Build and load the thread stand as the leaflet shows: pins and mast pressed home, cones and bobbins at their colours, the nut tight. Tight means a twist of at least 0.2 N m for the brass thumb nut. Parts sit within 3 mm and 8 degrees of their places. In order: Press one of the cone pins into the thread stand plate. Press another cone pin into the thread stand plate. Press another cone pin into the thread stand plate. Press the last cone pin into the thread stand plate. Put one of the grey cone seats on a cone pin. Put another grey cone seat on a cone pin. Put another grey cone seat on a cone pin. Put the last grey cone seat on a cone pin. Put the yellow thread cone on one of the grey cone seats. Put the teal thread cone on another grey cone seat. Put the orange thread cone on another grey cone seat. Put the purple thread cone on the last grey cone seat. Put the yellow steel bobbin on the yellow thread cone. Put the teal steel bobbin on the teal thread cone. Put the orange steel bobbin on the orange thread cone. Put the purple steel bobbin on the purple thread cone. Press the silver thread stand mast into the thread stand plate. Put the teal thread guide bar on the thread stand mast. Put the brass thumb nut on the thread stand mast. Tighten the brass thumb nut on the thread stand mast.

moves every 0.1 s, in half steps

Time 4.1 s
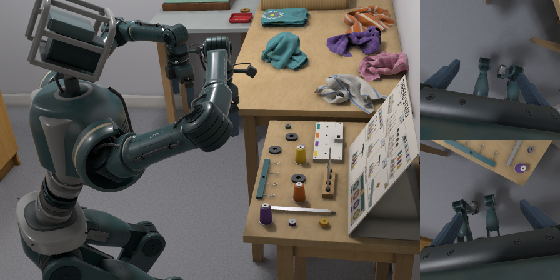C532 R494694585500600500544500410110e486652511 L461712665500600499544500410110e405669715

hold
B503501497
B510504491
B520509482
B530513472
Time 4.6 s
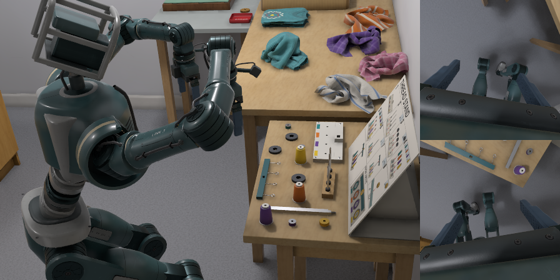C532 R497694586500600500540500408110e487652511 L467712667500600500541500409110e411669717

B539516463
B547519456
B554522451
B559523446
B562524443
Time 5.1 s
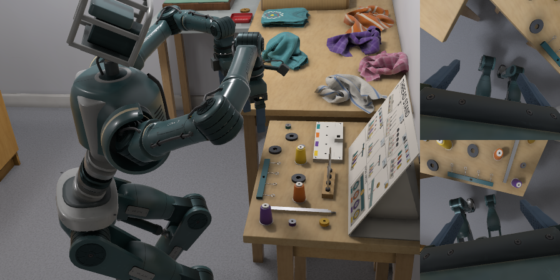C532 R514694588500600500525500403110e492652516 L497712673500600500526500404110e452669732

B563524441
B563524441
B561524443
B558523447
B553521451
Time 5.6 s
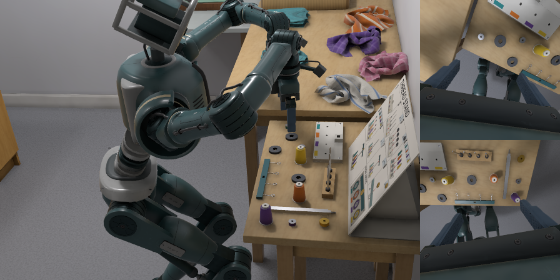C532 R539694586500600500502500400110e500652521 L541712672499600500503500400110e506669740

B546518457
B538515464
B529512473
B519509482
B509504491
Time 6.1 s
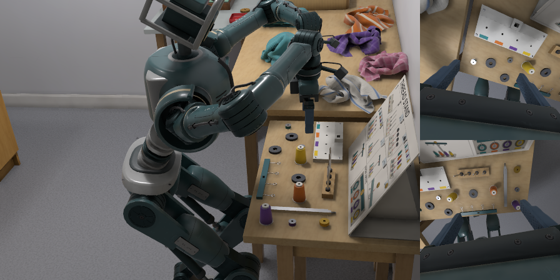C532 R550694583500600500492500400110e505652522 L561713668499600500493500400110e538669739

hold
hold
hold
hold
hold
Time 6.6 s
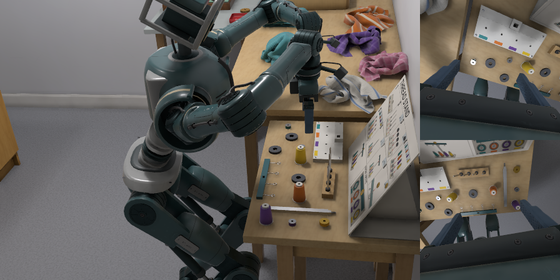C532 R549694583500600500492500400110e505652522 L561712668499600500492500400110e539669739

R505502507500496500460 L500488500
R513504517500490500460 L498476503
R524512527500482500460 L495462509
R530520536500476500460 L492454518
R537528544500472500460 L486458529
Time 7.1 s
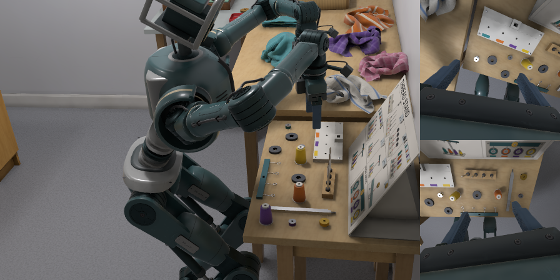C532 R555697589500600500506500400077e511651526 L560704671499600500492500400110e537667740

R543534550500468500460 L480468535501500498500
R544538553500466500460e549504544 L483480530
R542540552500468500460 L489488519
R539548548501470498468 L495494509
R536558541501472498500
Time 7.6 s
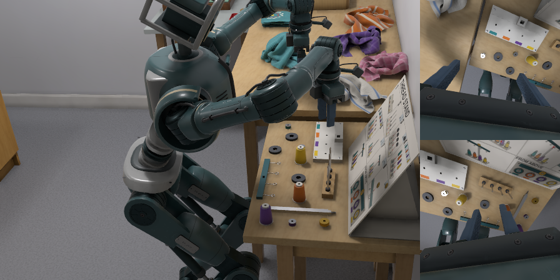C532 R565707602499600500533500406036e524654538 L557700676500600500492500400110e533666745

R528566532501478498500 L500500500
R521568524500484500500
R513566517500490500500e522524515
R508562509e516520509
R504548505501498498500
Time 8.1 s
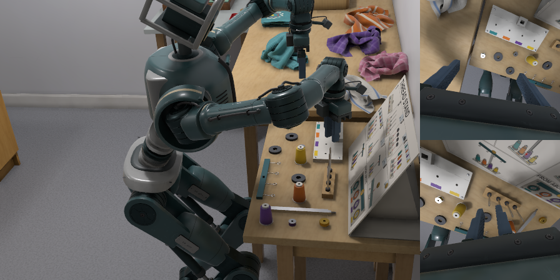C532 R570726608499600500545500411022e531661543 L557700676500600500492500400110e533666745

R502532501
R500514500
hold
R500500500
R500500500
R500502500
R500514500
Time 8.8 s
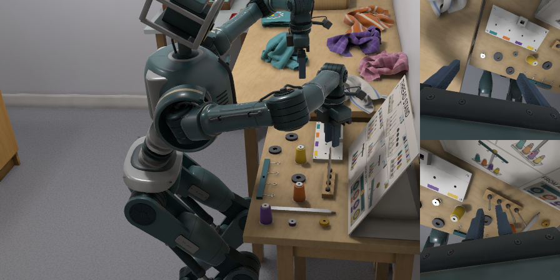C532 R570729608500600501545501411022e532663543 L557700676500600500492500400110e533666745

R500528500
R499544502
R499554502
R499558502
R499556502
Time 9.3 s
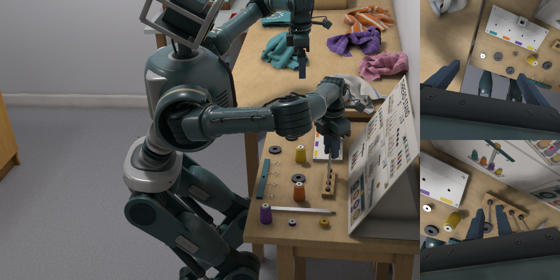C532 R570741608500600500545500411022e534669543 L557700676500600500492500400110e533666745

R499544502
R500530500498500499478e507510508
R500516500e503500506
R500506500500500500500
R500502500
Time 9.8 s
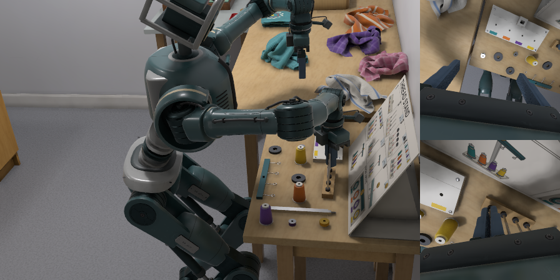C532 R570749608500600500546500411005e535671544 L557700676500600500492500400110e533666745

hold
hold
R500490500
R500478500
R500464504
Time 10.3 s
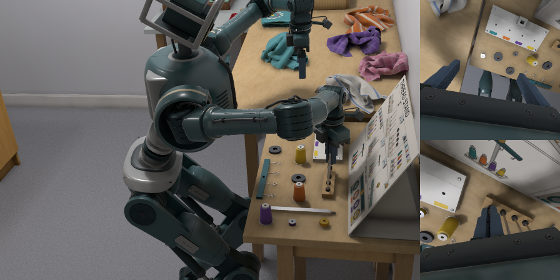C532 R570746609500600500546500411004e535671544 L557700676500600500492500400110e533666745

R500458512
R503462539
R504472562
R505488581
R503506584e528498576
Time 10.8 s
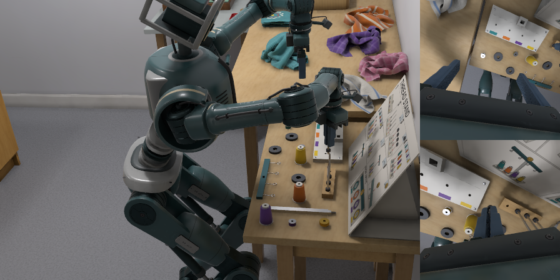C532 R570739623500600500545500411004e539667553 L557700676500600500492500400110e533666745

R501522574
R504528558
R503528534
R501524514
R498514503
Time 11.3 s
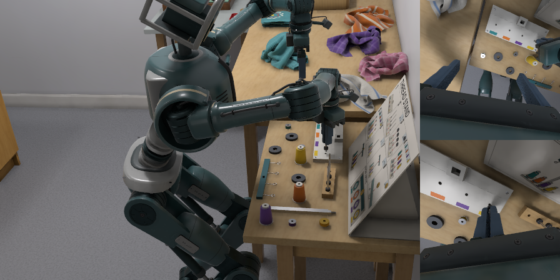C532 R571745634500600500545500411004e543670566 L557700676500600500492500400110e533666745

R500506500
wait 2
R500500500
R499502502
R499506502
R500506500
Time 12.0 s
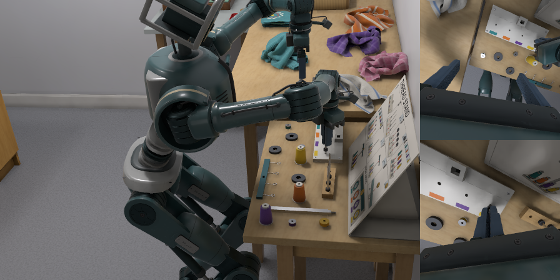C532 R570746634500600500546500411004e543671566 L557700676500600500492500400110e533666745

R500506500
R500506500
hold
hold
R500510500
R500516500
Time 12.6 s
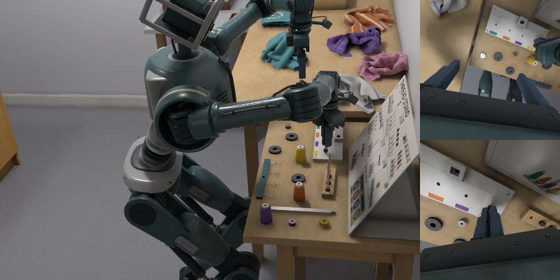C532 R571747634500600500546500411004e543672566 L557700676500600500492500400110e533666745

R500522500
R500526500
R500530500
R500536500
R500528500501500498500
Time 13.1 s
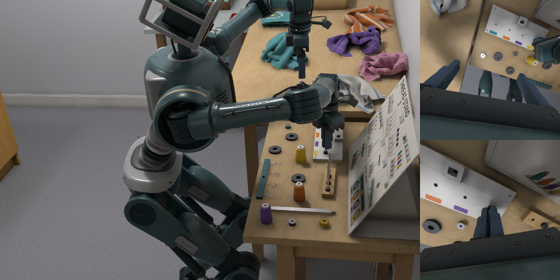C532 R571749634500600500545500411004e544673566 L556700676500600500492500400110e533666745

R500526500
R500516500
R500506500499500502500
R500502500
R500498500
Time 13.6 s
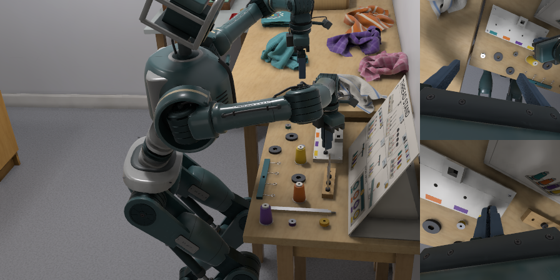C532 R571749634500600500545500411004e544673566 L557700676500600500492500400110e533666745

hold
hold
R500498500500500500518
hold
hold
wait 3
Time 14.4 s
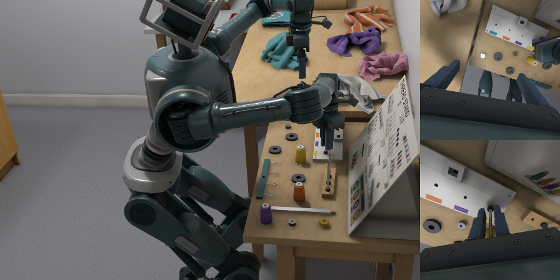C532 R571749634500600500545500411017e544673566 L557700676500600500492500400110e533666745

hold
hold
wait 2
R500486500 L493484500
R500468500 L483470502
R500446500 L461460503
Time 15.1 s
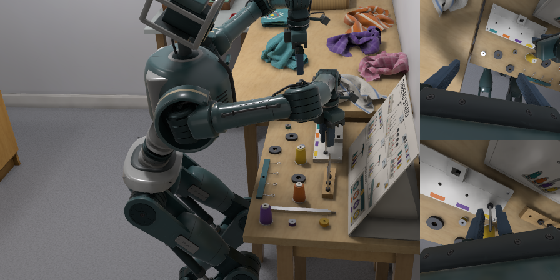C532 R571744634500600500545500411022e543671566 L554696677500600500492500400110e533664745

R500432500e489460496 L446462506
R498416499 L450470503
R498408492 L464482502
R497420468500502500500 L481492501
R495440440500504500500
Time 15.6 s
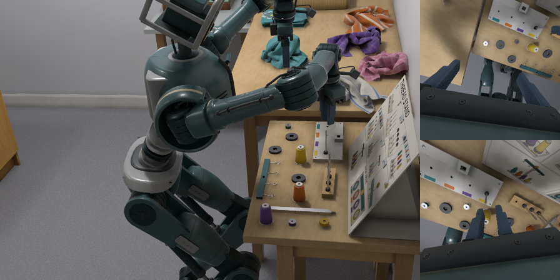C532 R570723630500600500545500410022e539661562 L544690677500600500492500400110e529661746

R492468417500506500500
R491490407500506500500 L500500500
R492504405499506502500e463500424
R493512408499506502500
R492528429499506502500
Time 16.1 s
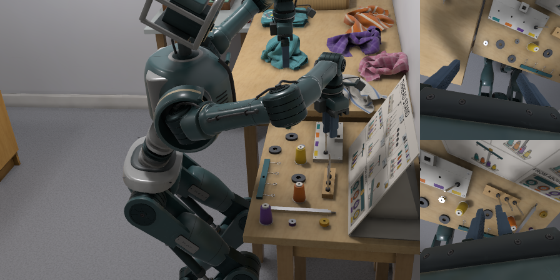C532 R568722605500600500539500408022e530660542 L544690677500600500492500400110e529661747

R496544451500504500500
R498542476
R500530491
R501516498
hold
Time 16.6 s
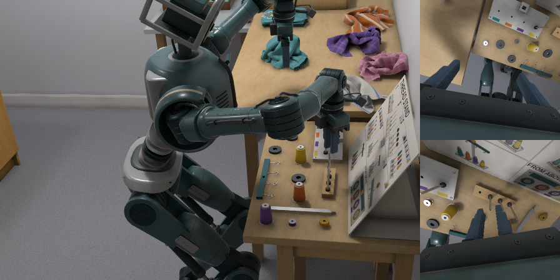C532 R568730600500600500538500408022e528665536 L544690677500600500492500400110e529661747

hold
hold
R500520500
R500544500
R500564500
R500570500e512522507
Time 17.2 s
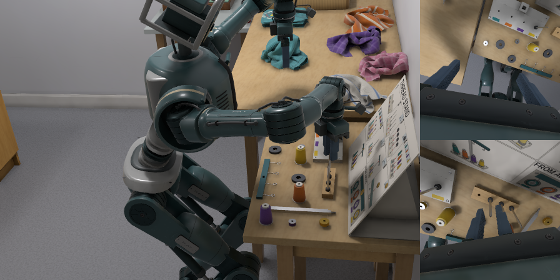C532 R568738600500600500538500408022e530668537 L544690677500600500492500400110e529661747

R500562500e510520506
R500546500500500500478
R500526500
R501510498
hold
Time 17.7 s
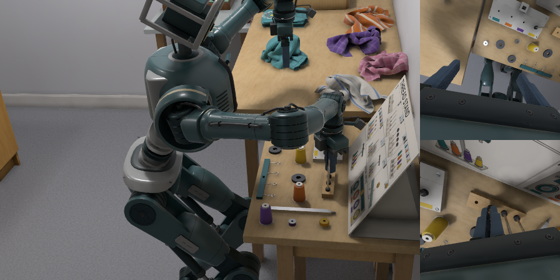C532 R568748601500600500538500408005e531672537 L544690677500600500492500400110e529661747

hold
R500502500
hold
R500500500
R500490500
R500476500
R500458504
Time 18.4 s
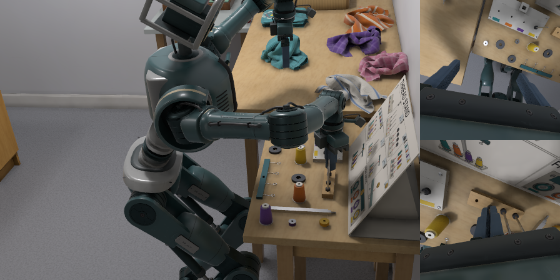C532 R568745600500600500538500408004e531671537 L544690677500600500492500400110e529661747

R502448513
R504438532
R507432552
R508434571
R509444581e525466569
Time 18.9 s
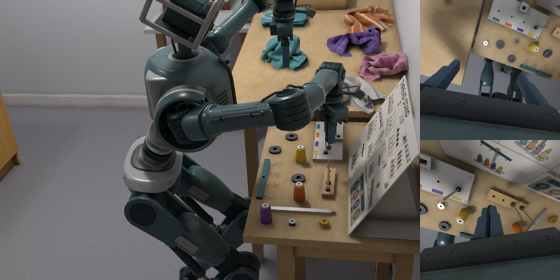C532 R569728613500600500538500408004e534664545 L544690677500600500492500400110e529661747

R511454589
R512460592498500499500
R511468594
R512480592
R511504582
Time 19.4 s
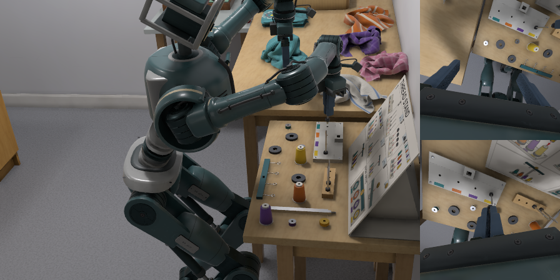C532 R572720638499600499538499408004e540660568 L544690677500600500492500400110e529661746

R509528569
R507548548e511520545
R504558530
R501560514
R501558505
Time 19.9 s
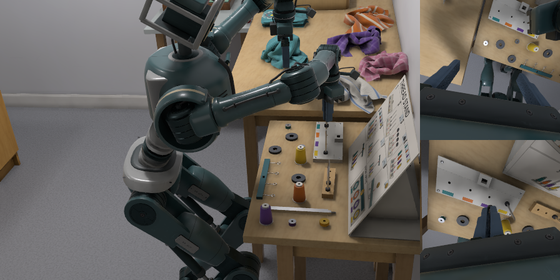C532 R573732647500600499538499408004e543666579 L544690677500600500492500400110e529661746

R502556501
R500554500
R500544500
R500532500
R500516500
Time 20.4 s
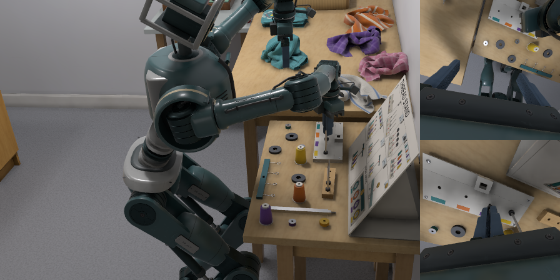C532 R573745648500600499538499408004e545672580 L544690677500600500492500400110e529661747

hold
R500500500
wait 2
R500500500
R500502500502500501500
R500506500
R500506500
R500506500
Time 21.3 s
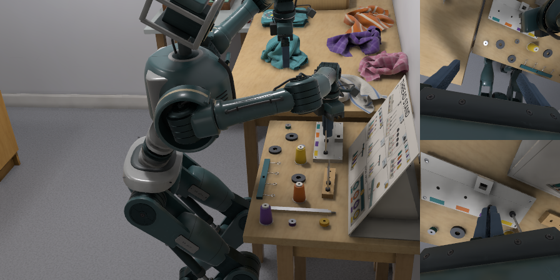C532 R573747648499600500538500408004e545673579 L544690677500600500492500400110e529661747

R499506502
hold
R500504500
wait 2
R500510500
R500518500
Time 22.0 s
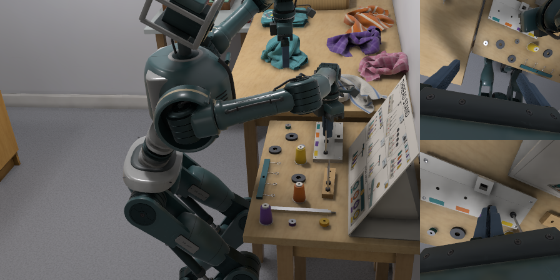C532 R573747648500600500538500408004e545674580 L544690677500600500492500400110e529661747

R498522499
R500526500
R500532500
R500536500500500500500
R500532500
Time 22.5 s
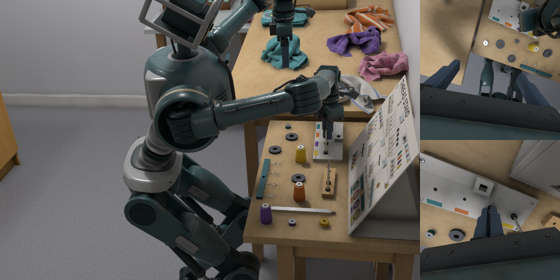C532 R573749648500600500538500408004e545675580 L544690677501600500492500400110e529661747

R500528500
R500518500
R498508499
R498502499
R500500500
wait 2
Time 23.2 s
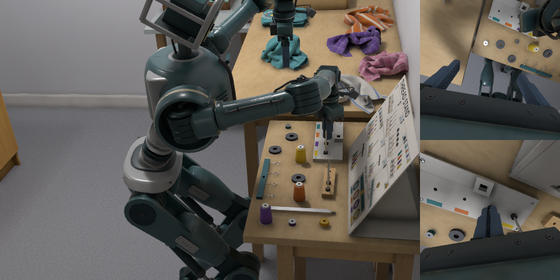C532 R573749648500600500538500408004e545675580 L544690677500600500492500400110e529661747

hold
R500498500500500500518
hold
hold
hold
